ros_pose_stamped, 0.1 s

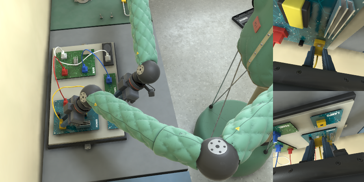R 793 161 126, 64 0 -76, 0 100 0, 21. L 1011 210 82, 65 0 -76, 0 100 0, 21. Base. Camera 786 827 1131, -7 -57 -82, -99 13 -1
right_pose: {position: {x: 0.7926, y: 0.1609, z: 0.1260}, orientation: {x: 0.000, y: 0.939, z: 0.001, w: 0.343}}
right_gripper: {position: 0.0208}
left_pose: {position: {x: 1.0114, y: 0.2103, z: 0.0821}, orientation: {x: -0.003, y: 0.938, z: 0.000, w: 0.346}}
left_gripper: {position: 0.0208}
base: {forward: 0.0000, left: 0.0000, turn_left: 0.000}

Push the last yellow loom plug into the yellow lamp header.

right_pose: {position: {x: 0.7921, y: 0.1607, z: 0.1255}, orientation: {x: 0.000, y: 0.939, z: 0.001, w: 0.343}}
right_gripper: {position: 0.0000}
left_pose: {position: {x: 1.0108, y: 0.2102, z: 0.0682}, orientation: {x: -0.003, y: 0.939, z: 0.000, w: 0.344}}
left_gripper: {position: 0.0000}
